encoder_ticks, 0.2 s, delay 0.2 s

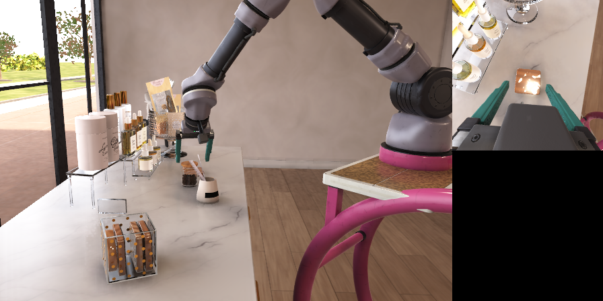R joints -57 47 -21 101 -38 34 92, 758 238 59, 43 -26 -87, -51 -86 0, 80. Camera -122 953 358, 70 -68 -24, -69 -72 2
1396,2585,1812,3194,1614,2430,3092,80

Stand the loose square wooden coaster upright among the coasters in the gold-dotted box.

1397,2623,1806,3190,1622,2397,3119,80
